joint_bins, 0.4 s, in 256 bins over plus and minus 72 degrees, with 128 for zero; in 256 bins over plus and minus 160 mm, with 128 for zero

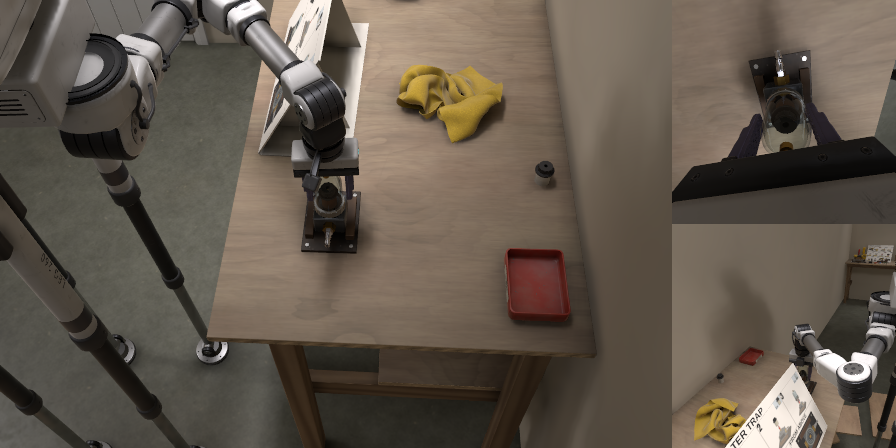R joints -84 86 99 139 99 87 -147, 544 76 892, 0 0 -100, -100 -3 0, 60. Torso joints 690. Base. Camera 640 -677 1880, -7 57 -82, 100 3 -7

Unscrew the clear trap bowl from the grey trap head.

128 130 129 128 127 126 156 139 128 128 128 128
